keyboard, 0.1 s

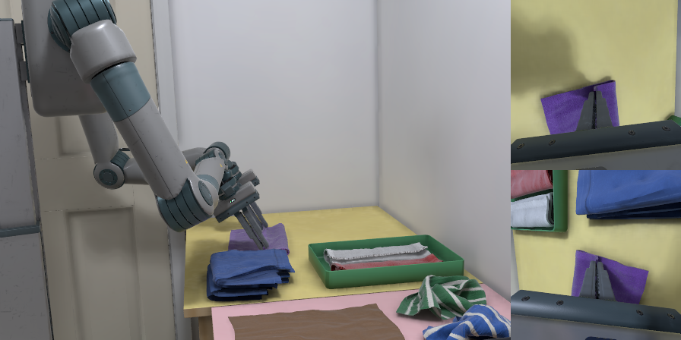R -3 476 1544, 49 87 0, -87 49 -1, 3. L 0 479 1758, 49 87 1, 87 -49 1, 4. Base. Camera 1267, -1 17 99, 100 5 0

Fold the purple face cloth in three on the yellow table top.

R> a1 z2 L> a1 z2
